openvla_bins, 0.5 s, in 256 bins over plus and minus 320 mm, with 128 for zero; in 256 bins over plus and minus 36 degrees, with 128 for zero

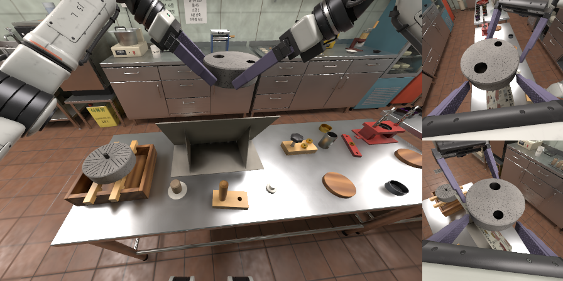R 111 -183 394, -55 19 81, 63 -55 55, 128. L -8 -209 419, 71 44 55, 10 71 -70, 128. Base. Head 0 45. Camera 547, 0 -71 -71

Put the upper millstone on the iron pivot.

128 128 128 128 128 128 249 128 128 128 128 128 128 249 128 128 180 128 128
